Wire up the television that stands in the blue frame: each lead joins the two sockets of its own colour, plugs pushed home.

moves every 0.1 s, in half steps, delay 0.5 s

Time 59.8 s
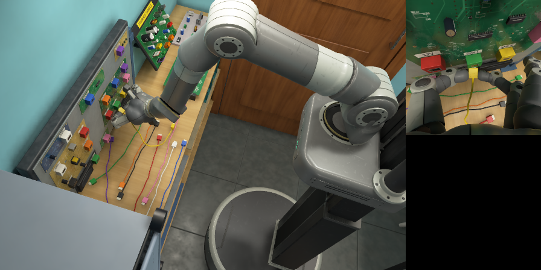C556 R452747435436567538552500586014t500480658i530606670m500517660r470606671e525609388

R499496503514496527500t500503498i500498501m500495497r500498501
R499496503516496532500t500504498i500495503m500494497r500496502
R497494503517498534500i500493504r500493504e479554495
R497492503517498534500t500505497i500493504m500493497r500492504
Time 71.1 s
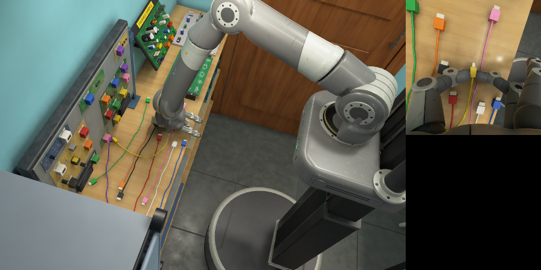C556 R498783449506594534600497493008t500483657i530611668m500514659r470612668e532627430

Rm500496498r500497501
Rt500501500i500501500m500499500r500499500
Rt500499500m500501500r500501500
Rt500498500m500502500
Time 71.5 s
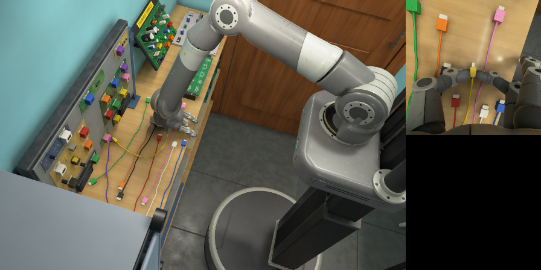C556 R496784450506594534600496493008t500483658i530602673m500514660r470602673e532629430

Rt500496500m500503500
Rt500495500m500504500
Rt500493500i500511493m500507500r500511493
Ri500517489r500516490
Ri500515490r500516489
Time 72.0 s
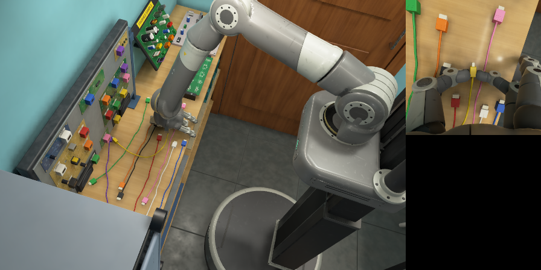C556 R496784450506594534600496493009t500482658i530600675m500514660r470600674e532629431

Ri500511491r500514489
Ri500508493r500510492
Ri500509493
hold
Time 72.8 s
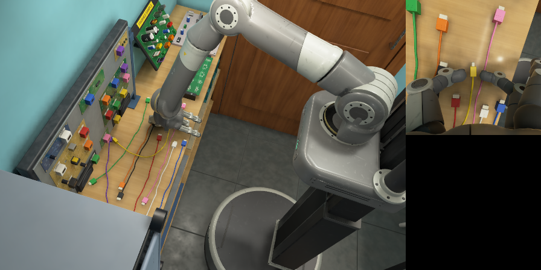C556 R496784450506594534600497493025t500474658i530618662m500523660r470621660e532629431

hold
Rt500498502
Rt500497503
R500508500
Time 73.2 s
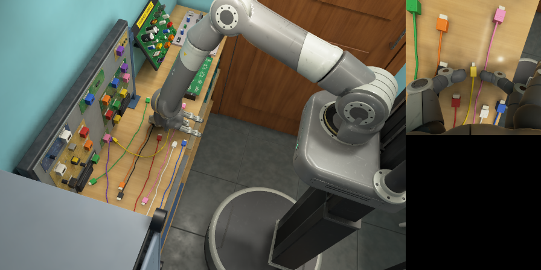C556 R496784450505594534600497493025t500474657i530624657m500523660r470624657e532629430

Rt500501502m500499501
Rt500504501m500496501
hold
Rt500504501m500501501
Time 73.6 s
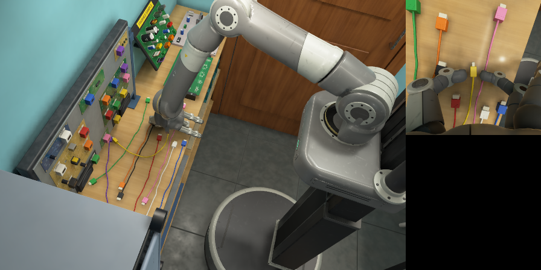C556 R496786450504594534600498493024t500475657i530624657m500522659r470625657e532630430

Rt500503500
Rt500503500
hold
Rt500503501
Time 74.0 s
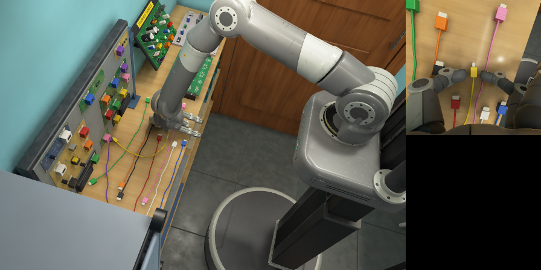C556 R496786450505594534600497493024t500476657i530624657m500523660r470625657e532630430

hold
Rt500503501
hold
Rt500502501
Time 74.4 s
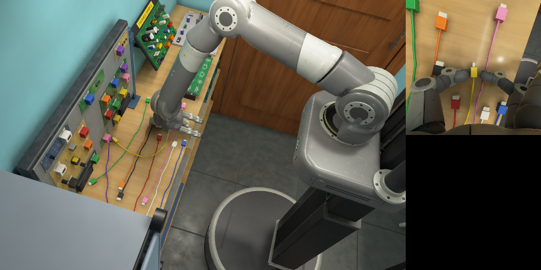C556 R496786450506594534600496493020t500480657i530624657m500523659r470625657e532630430

Rt500502501
hold
Rt500502501
Rt500502500
Rt500502500
Rt500502500
hold
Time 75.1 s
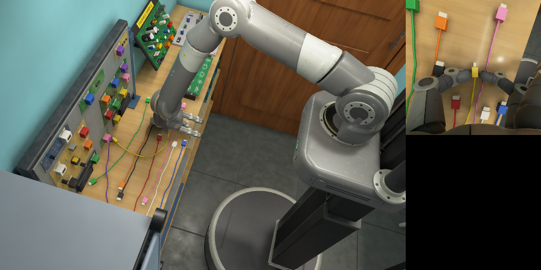C556 R496786450506594534600497493015t500484658i530625657m500523659r470625657e532630430

Rt500502501m500501501
hold
Rt500502501
hold
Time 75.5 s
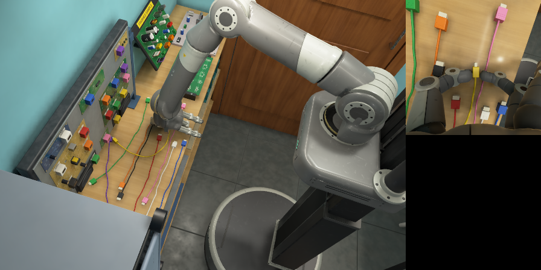C556 R496786450506594534600496493014t500486657i530625657m500523659r470625657e532631430

Rt500502500
Rt500502500
hold
Rt500498500m500499500r500499501
Rt500500499i500495504m500496499r500495504
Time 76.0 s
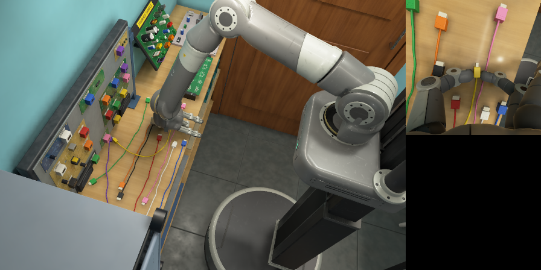C556 R496786450506594534600496493012t500488657i530625657m500523659r470625657e532631430

Rt500502498i500493506m500493498r500493506
R500504500i500493506r500493506
R500498500t500502499i500492506r500492506
R502492499i500492506r500492506
R504484501i500492506m500496499r500492506
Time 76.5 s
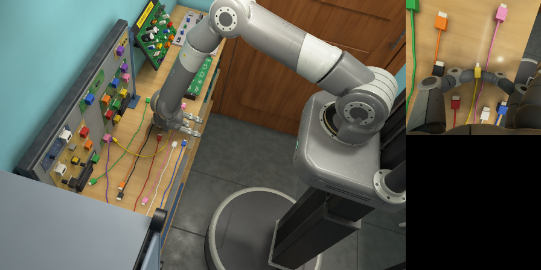C556 R496786450506594534600496493010t500489657i530624657m500523659r470624657e532631430

R513476500t500501500i500492505m500499500r500492505
R519472499t500500501i500492505r500493505e511468507
R519474499i500496502r500497502
R516480498t500501500i500498501r500498501
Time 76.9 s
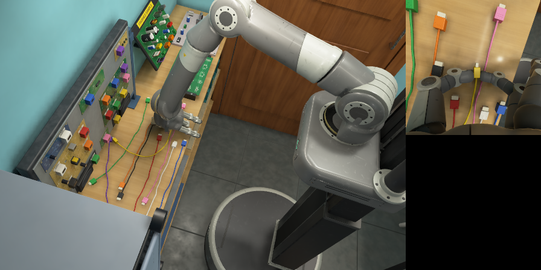C556 R496786450506594534600496493008t500490656i530617663m500521658r470617663e532630430

R508488499t500501499i500500499r500502498
Ri500501499r500502498
Ri500502499r500501499
R500500500
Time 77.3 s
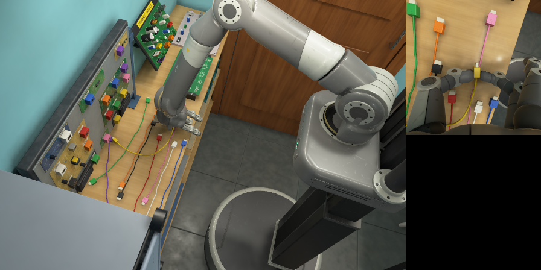C556 R499781449506594534600497493009t500489657i530607670m500521659r470607670e533625431

hold
R500486500
R498468501500498500500
R495446504505494502500
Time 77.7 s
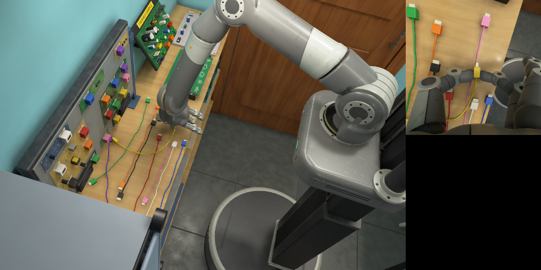C556 R501778449506594534600497493009t500489657i530605671m500521659r470607670e534621431

R493428509510492505500
R486412514514488508500e515428471
R480404520519484512500e519422465
R476400528524480514500e522424462
R475398530524476514500t500502499i500498501m500497499r500498501
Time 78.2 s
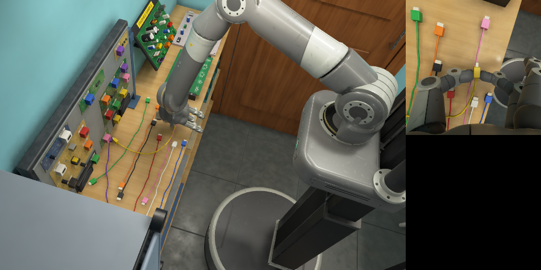C556 R501775449505594534600497493009t500489657i530607670m500521659r470607670e535618431

R476398532523470511500i500496502m500496499r500496502
R478400534520464508500i500495503m500497499r500495503
R481400535518458504500i500495503m500497499r500495503
R485400533517452500500t500503498i500495503m500496498r500495503
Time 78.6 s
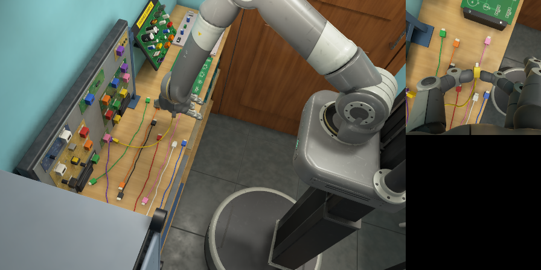C556 R498758452498591542600502501009t500489657i530607670m500521659r470607670e538602424

R489402528515448499500i500494503m500495498r500495503
R492402524514448497500t500504498r500495502e584440510
R494408519512456498500i500496502r500496502
R496416512511466500500m500495498r500497501
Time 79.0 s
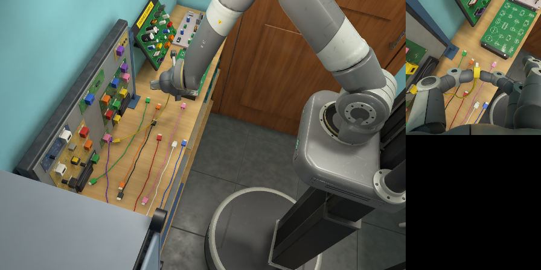C556 R492733460476580555596510527008t500489657i530604672m500521659r470604671e547586419

R498430505507478502500i500498501
R499448503503490501500
R499472503t500502499m500496499r500499500
R498490501t500501500m500498500r500501500
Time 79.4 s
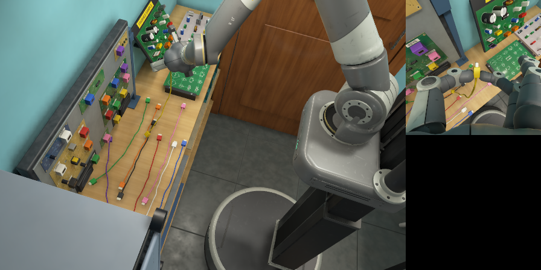C556 R488710466456574551578504562008t500489657i530598675m500521659r470598675e564572419

R500500500500500500500i500504498m500499500r500505498
Ri500507496r500508496
Rt500501499i500509495m500498499r500508496
Ri500508496r500507496
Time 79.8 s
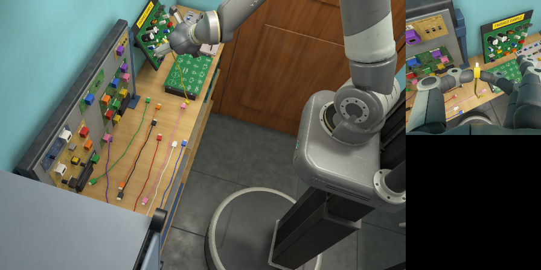C556 R488694468447571546565500576008t500490657i530595676m500521659r470595676e576563416

hold
hold
R498510494501498502500
R495524485501498504500i500501499r500502499
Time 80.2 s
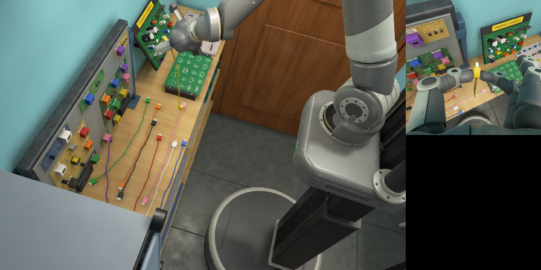C556 R488693468447571546565500576009t500489657i530598675m500521660r470599674e576562415

R492544473504498505500
R487562460507496506500
R485578448507494506500m500497499
R482588445505494507500r500499500
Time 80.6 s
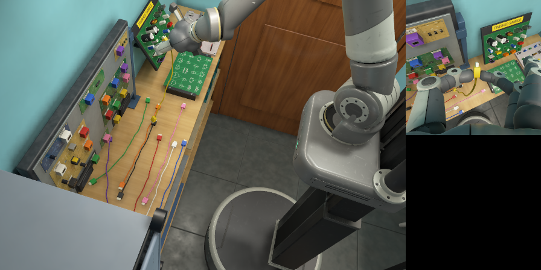C556 R488693468447571546565500576009t500489657i530606671m500521660r470605671e576562415

R479594442505496507500i500499500
R478596440505496507500
R476596441505496509500
R476596441505496509500r500500501
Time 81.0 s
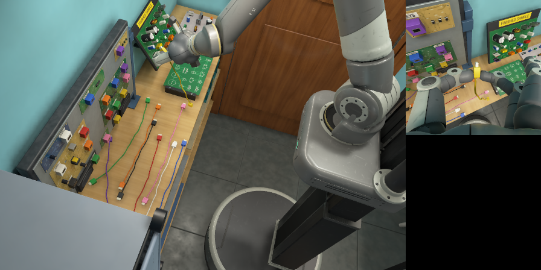C556 R486702462443568547564500577009t500489657i530607670m500521660r470607670e570568421

R473594444505494507500t500502499i500499501r500499501
R469594445505494507500
R462592448505496507500r500498501
R454588451505496507500i500497502m500496498r500497502
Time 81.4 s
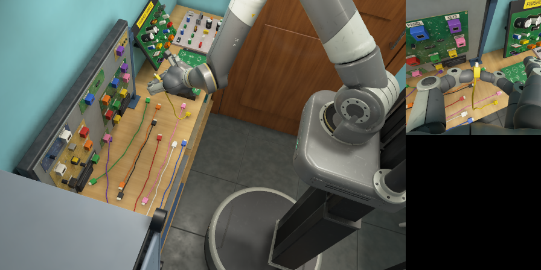C556 R482720451439564547561500579009t500489657i530606670m500521660r470606670e554586429

R448578462505494507500t500503499i500495503m500495498r500495503
R440562475505494507500t500503498i500493504r500493504
R443540489t500504498i500493503m500494497
R451520499501498502500i500495503r500495502
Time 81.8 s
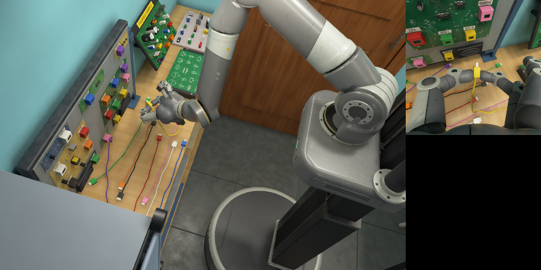C556 R475744437433558547557500582009t500489657i530605670m500521660r470605671e537610429

R467506503i500496502
Rr500497501
R499498503t500503498m500495498
Rt500501499i500501499m500497499r500501500
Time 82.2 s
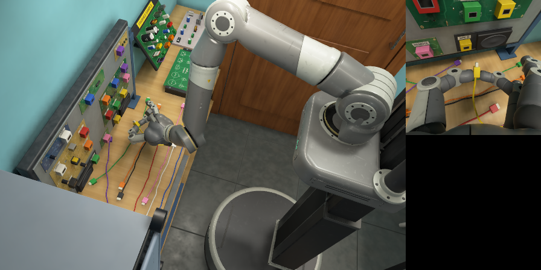C556 R465760428429553547555500584008t500489657i530602673m500521659r470602673e528632424

Rt500501500i500506497m500498500r500505498
Ri500508496r500508496
Ri500508496m500498499r500508496
Ri500506497r500506496
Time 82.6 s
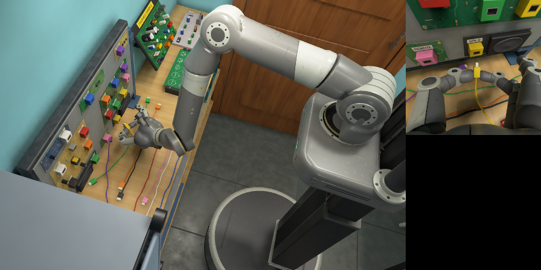C556 R455765428428551546554500584007t500490657i530596676m500521659r470596676e526636422

hold
Ri500503498r500503498
hold
R502504499
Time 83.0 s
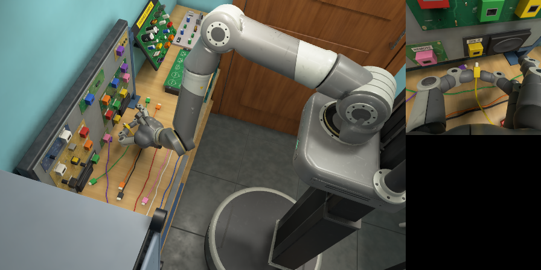C556 R455765428428551546554500584009t500489657i530600674m500521660r470599674e526636422

R502510499
R492510501
R481508505
R475504507
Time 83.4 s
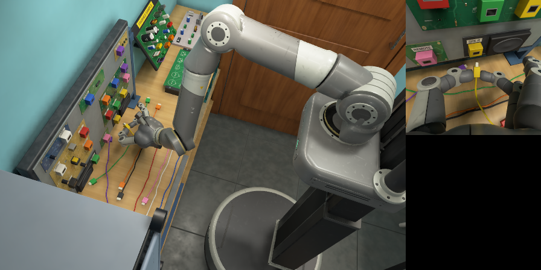C556 R455765428428551546554500584009t500489658i530605671m500521660r470605671e527636422

R475498507
R484492504
R494488500
R502490499500498500500
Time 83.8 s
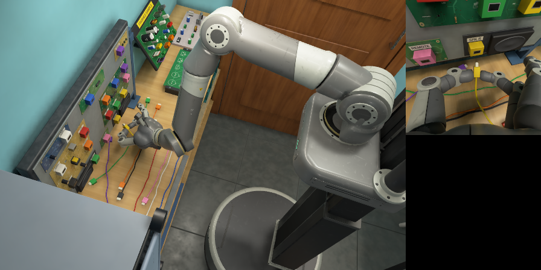C556 R454766428428551546554500584009t500489658i530607670m500521660r470607670e526638422

R506490498500496500500
R506490500501494502500
R506488500501494502500
R504490501500494500500
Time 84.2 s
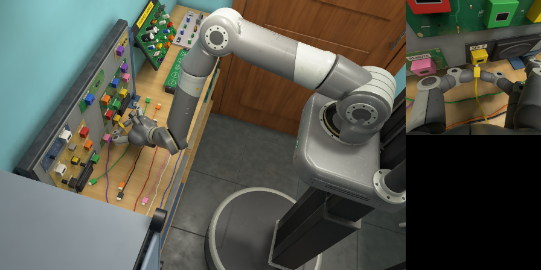C556 R450766429428551546554500584009t500489658i530607670m500521660r470607670e526638421

R501490502
R503494501504496511500
R502498499510494522500
R503502501514494527500t500502499m500497499r500499501
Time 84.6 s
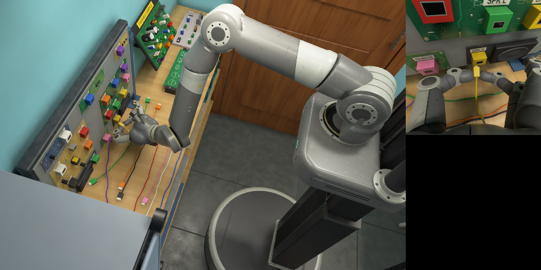C556 R451764429426551544551500586009t500489658i530607670m500521660r470607670e526636422

R501500502515494529500t500503498i500498502m500496498r500497502
R501500502515494529500i500494503m500495498r500494503
R503500501515496529500i500492504m500494498r500493504
R508502499509498520500t500504498r500493504
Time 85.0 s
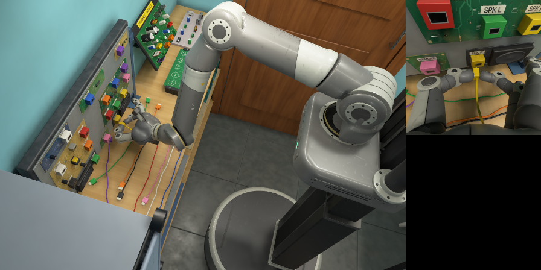C556 R451762429422546542548500588009t500489658i530607670m500521660r470607670e527635423

R511504496i500495503m500494498r500494503
R508504497t500502498i500496502m500496498r500495502
R504502499t500501499i500499500m500498499r500500499
Ri500505498r500505497
